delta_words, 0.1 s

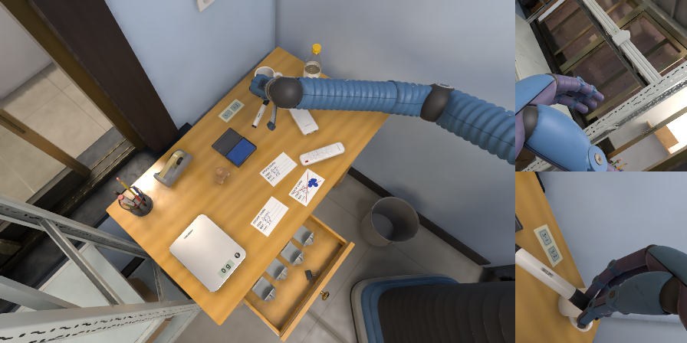R 2 837 622, 21 89 40, -83 -6 55, 17, tips 14 26 145, 23 57 143, 6 58 142, -10 52 137. L -6 652 -242, -43 -17 89, 90 -4 43, 116, tips 15 27 139, 23 -111 142, 6 -111 142, -11 -111 137. Camera 1788, -4 92 38, 100 4 0

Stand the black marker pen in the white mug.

R left 7 up 19 away 23 tipaway 8 ccw 2 tipright 5 close 14t502516500i498489496m500494498r500500500 L right 0 tipaway 0
